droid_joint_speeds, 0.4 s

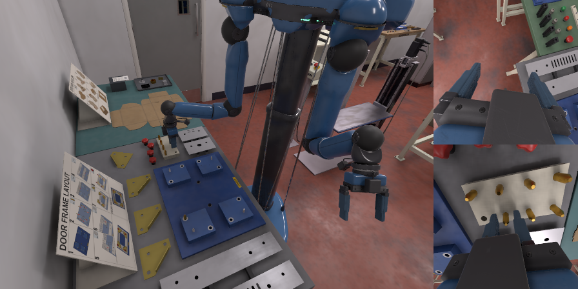R joints 45 -8 108 0 -100 -15, 293 -432 46, 0 0 -100, -50 -86 0, 30. L joints 37 -3 141 1 -103 -1, 394 446 288, 48 34 -81, 57 -82 0, 94. Torso joints 804. Base. Camera 956 311 861, -63 -43 -64, -58 81 3

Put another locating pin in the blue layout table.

[0.00, 0.00, -0.02, 0.00, 0.01, 0.00, 1.00, 0.00, 0.00, 0.00, 0.00, 0.00, 0.00, 0.00, 0.000, 0.000, 0.000, 0.000]
